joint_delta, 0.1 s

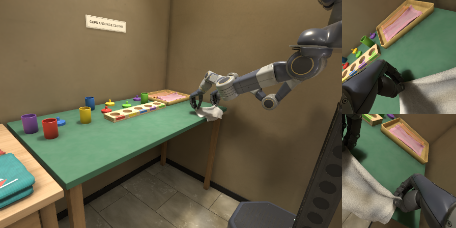R joints 14 36 -12 73 11 -78 -1, 608 -237 37, -11 5 -99, 99 0 -11, 4, tips 15 34 125, 21 53 126, 4 54 125, -12 47 122, -28 49 110. L joints -4 65 -64 45 34 -66 50, 647 -38 47, -11 -5 -99, -99 0 11, 3, tips 15 -36 125, 21 -54 126, 4 -54 126, -13 -47 122, -28 -49 110. Torso joints 574. Base. Camera 18 1061 417, 58 -75 -33, -77 -63 7

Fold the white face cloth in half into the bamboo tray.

R497511500479501505501496t500504499i500497499m500499500r500501500l500500500 L482506507454508521483498t500498500i500502499m500500500r500500500l500500500 B500500500
